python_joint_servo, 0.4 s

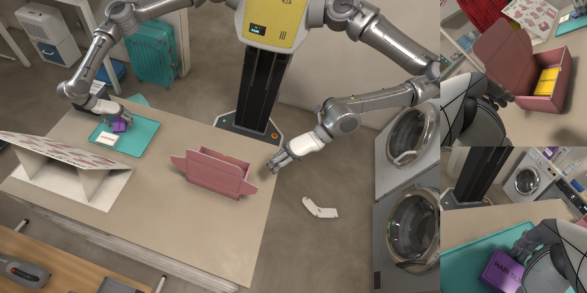R joints 46 65 -54 62 118 -90 -118, 561 -509 21, 4 5 -100, -45 89 2, 67, tips 12 9 134, 25 92 135, 7 92 135, -11 93 131. L joints 53 75 -70 127 52 -34 31, 581 202 153, 9 -10 -99, -67 73 -14, 104, tips 9 10 133, 25 -112 135, 6 -113 135, -11 -113 132. Torso joints 766. Base. Camera 1080 91 896, -53 -14 -84, -32 94 5
right.servo_j([0.806, 1.130, -0.947, 1.076, 2.068, -1.572, -2.068])
right.gripper.move(0.067)
right.move_thumb(0.012, 0.009, 0.134)
right.move_index(0.025, 0.092, 0.135)
right.move_middle(0.007, 0.092, 0.135)
right.move_ring(-0.011, 0.093, 0.131)
left.servo_j([0.918, 1.302, -1.225, 2.215, 0.908, -0.596, 0.548])
left.gripper.move(0.104)
left.move_thumb(0.009, 0.010, 0.133)
left.move_index(0.025, -0.112, 0.135)
left.move_middle(0.006, -0.113, 0.135)
left.move_ring(-0.011, -0.113, 0.132)
torso.move(0.766)
base.move(0.000, 0.000, 0.000)

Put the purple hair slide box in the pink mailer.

right.servo_j([0.806, 1.126, -0.947, 1.071, 2.066, -1.573, -2.070])
right.gripper.move(0.059)
right.move_thumb(0.013, 0.014, 0.134)
right.move_index(0.025, 0.087, 0.135)
right.move_middle(0.007, 0.087, 0.135)
right.move_ring(-0.011, 0.088, 0.131)
left.servo_j([0.919, 1.301, -1.226, 2.214, 0.909, -0.597, 0.548])
left.gripper.move(0.103)
left.move_middle(0.006, -0.112, 0.135)
left.move_ring(-0.011, -0.112, 0.132)
